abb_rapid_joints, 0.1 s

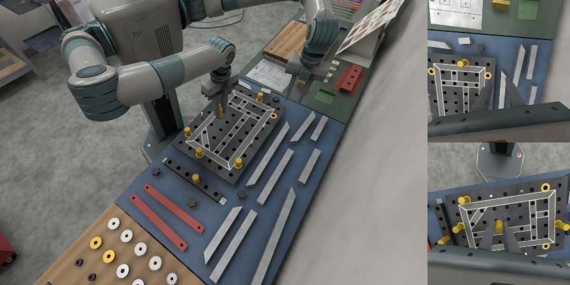R joints 105 9 -97 108 -77 81 -83, 481 64 140, 0 -1 -100, -1 100 -1, 23. L joints 109 49 -104 97 102 -89 -13, 622 322 168, 0 0 -100, 86 50 0, 38. Torso joints 673. Base. Camera 899 -263 755, -44 30 -85, 60 80 -2
T_ROB_R: MoveAbsJ [105.3,8.6,-97.4,107.8,-77.4,81.0,-83.1], vmax, fine, tool0;
T_ROB_R: g_MoveTo 22.8;
T_ROB_L: MoveAbsJ [108.5,49.1,-103.6,96.9,101.8,-89.0,-13.4], vmax, fine, tool0;
T_ROB_L: g_MoveTo 37.9;
Set_torso [673.4];
Set_base [0.0,0.0,0.0];

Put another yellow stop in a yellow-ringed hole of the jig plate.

T_ROB_R: MoveAbsJ [105.9,1.5,-95.9,108.1,-76.7,80.1,-75.6], vmax, fine, tool0;
T_ROB_R: g_MoveTo 11.9;
